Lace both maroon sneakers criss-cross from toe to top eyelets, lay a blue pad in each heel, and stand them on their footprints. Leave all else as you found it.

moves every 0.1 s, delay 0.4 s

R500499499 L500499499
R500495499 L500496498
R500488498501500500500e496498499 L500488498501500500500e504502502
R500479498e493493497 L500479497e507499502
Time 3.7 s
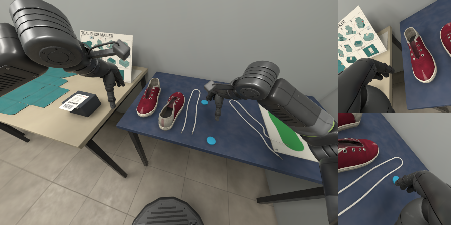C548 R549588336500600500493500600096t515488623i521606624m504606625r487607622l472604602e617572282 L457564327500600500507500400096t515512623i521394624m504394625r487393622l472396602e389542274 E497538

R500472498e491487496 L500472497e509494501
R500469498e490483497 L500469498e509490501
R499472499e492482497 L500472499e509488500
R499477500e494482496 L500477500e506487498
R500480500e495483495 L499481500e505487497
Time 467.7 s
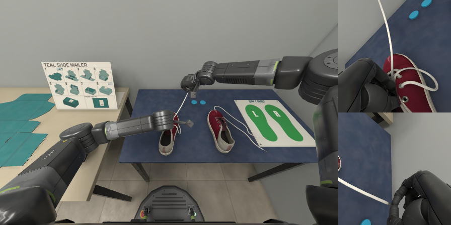C549 R530608383524591535418500557000t518540607i519552609m507544565r490542557l478541552e592535304 L502633338497600502489502401000t515461625i516446626m506456574r490460566l479461560e423594296 E500546

L499497499i501508498
L499495499499500500500m500500497r500500497
L500492499m500500497r500499498l501499498
L500492499499500501500r500499498
L501491499
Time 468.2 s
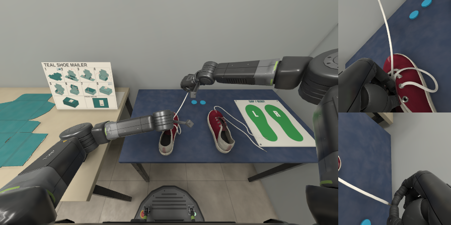C549 R530608383524591535418500557000t518540607i519552609m507544565r490542557l478541552e592535304 L502633338497600502489502401000t515460625i517446626m506456572r490460564l478461558e423594296 E500546

L501491499l500500499
L501489499
L500488499e501493504
L499487499e499492504
L497487499r499500499e498493503
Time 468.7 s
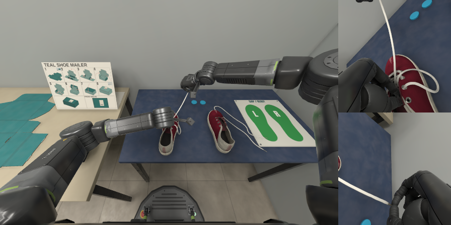C549 R530608383524591535418500557000t518540607i519552609m507544565r490542557l478541552e592535304 L502630338496600501489500401000t515462625i516448626m506456569r491459561l479460555e423593297 E500546

L497491499e498496502
hold
L499499499i501506498
hold
Lm500500499
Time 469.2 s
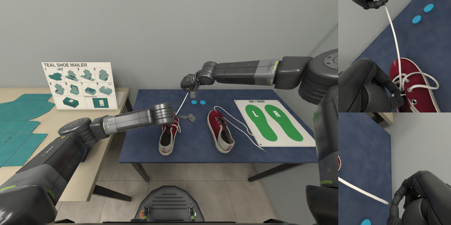C549 R530608383524591535418500557000t518540607i519552609m507544565r490542557l478541552e592535304 L501624338496600501489501401000t515462625i516448626m506456569r490459561l479460555e423590299 E500546

L497498500500499502500
L493496501501498508500r500499499
L489493501501497513500t500491498i501507498l500500499
L486491501501497517500m500500499
L483490502501496520500
L481490502502496521500t501490497e514480511
L479488502501496518500i502508498e506472512
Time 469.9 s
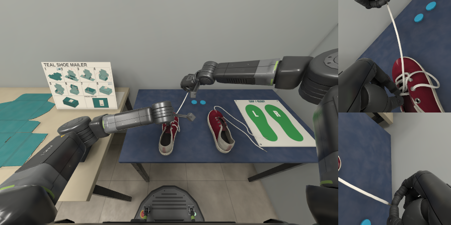C549 R530608383524591535418500557000t518540607i519552609m507544565r490542557l478541552e592535304 L500623338492600501490500400000t515462625i516447626m506456568r490459560l479460555e424589300 E500546

L475485501501496514500r500500499e497464511
L471483500501496510500i501509497m500500499e488462508
L469480498500497505500t500490497l501499499e480462503
L469479498500497501500e475462499
L469479498500497500500t501489497r500499499e472462496
